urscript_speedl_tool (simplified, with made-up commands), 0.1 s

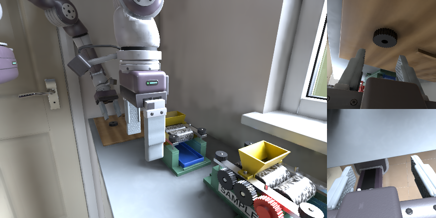R -39 137 273, 0 100 1, 47 1 -88, 94. L -238 247 724, 38 82 -42, 73 2 69, 53. Base. Camera 304, 0 28 96, 100 0 0

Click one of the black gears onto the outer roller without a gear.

right: speedl(in_tool([0.000, 0.000, 0.000, 0.00, 0.00, 0.00]), a=5)
right: rq_move(0)
left: speedl(in_tool([0.043, 0.004, 0.070, 0.00, 0.00, 0.00]), a=5)
left: rq_move(111)
set_base([0.000, 0.000, 0.00])
